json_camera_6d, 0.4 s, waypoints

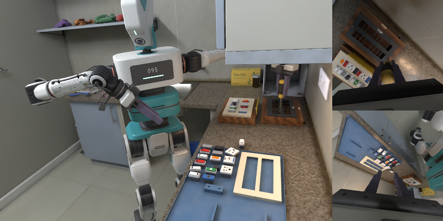R -35 28 913, 72 55 43, -27 -36 90, 46. L 626 -93 1289, 10 91 41, 46 32 -83, 29. Base. Camera 666, -11 -91 -39
{"right": {"position": [-0.035, 0.028, 0.913], "rotation": [-0.643, 0.758, 0.110, -0.268, -0.357, 0.895], "gripper": 0.046}, "left": {"position": [0.626, -0.093, 1.289], "rotation": [0.883, -0.270, 0.383, 0.457, 0.320, -0.830], "gripper": 0.029}, "base": [0.000, 0.000, 0.000]}

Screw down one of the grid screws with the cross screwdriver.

{"right": {"position": [-0.035, 0.028, 0.913], "rotation": [-0.643, 0.758, 0.110, -0.268, -0.357, 0.895], "gripper": 0.046}, "left": {"position": [0.627, -0.093, 1.288], "rotation": [0.894, 0.089, -0.439, -0.435, 0.404, -0.805], "gripper": 0.000}, "base": [0.000, 0.000, 0.000]}
